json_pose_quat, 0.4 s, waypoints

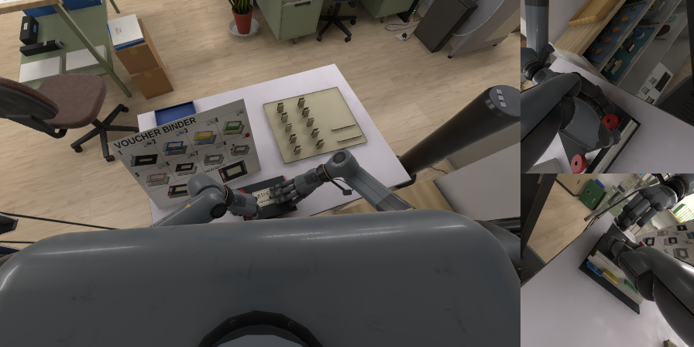R 323 -156 725, -3 24 -97, -25 94 24, 28, tips 58 103 74, 33 143 96, 6 154 100, -22 144 98. L 247 35 788, -1 0 -100, 14 99 0, 25, tips 17 -26 124, 25 -67 125, 6 -68 125, -13 -40 67. Base. Head -4 68. Camera 105 -3 1500, 38 -3 -93, -7 -100 0
{"right": {"position": [0.323, -0.156, 0.725], "rotation": [0.002, -0.127, 0.984, 0.121], "gripper": 0.028, "thumb": [0.058, 0.103, 0.074], "index": [0.033, 0.143, 0.096], "middle": [0.006, 0.154, 0.100], "ring": [-0.022, 0.144, 0.098]}, "left": {"position": [0.247, 0.035, 0.788], "rotation": [0.003, -0.072, -0.997, -0.001], "gripper": 0.025, "thumb": [0.017, -0.026, 0.124], "index": [0.025, -0.067, 0.125], "middle": [0.006, -0.068, 0.125], "ring": [-0.013, -0.040, 0.067]}, "base": [0.000, 0.000, 0.000], "head": [-0.066, 1.185]}

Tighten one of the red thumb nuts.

{"right": {"position": [0.322, -0.160, 0.715], "rotation": [0.001, -0.126, 0.988, 0.088], "gripper": 0.013, "thumb": [0.058, 0.104, 0.074], "index": [0.032, 0.136, 0.104], "middle": [0.006, 0.138, 0.115], "ring": [-0.022, 0.142, 0.099]}, "left": {"gripper": 0.003, "thumb": [0.018, -0.040, 0.120], "index": [0.024, -0.059, 0.122], "middle": [0.006, -0.060, 0.122], "ring": [-0.013, -0.040, 0.064]}}
